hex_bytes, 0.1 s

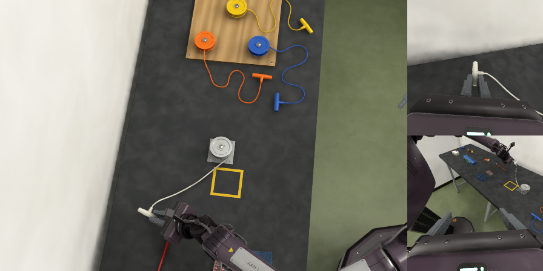R 499 1538 717, -54 63 -56, -73 -2 68, 110. L -223 1778 530, -72 59 37, 46 0 89, 13. Camera 1854, -4 91 40, 100 5 0

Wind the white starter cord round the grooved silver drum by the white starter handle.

7FF8068028008008000007CC8207A17D27FD821FFE
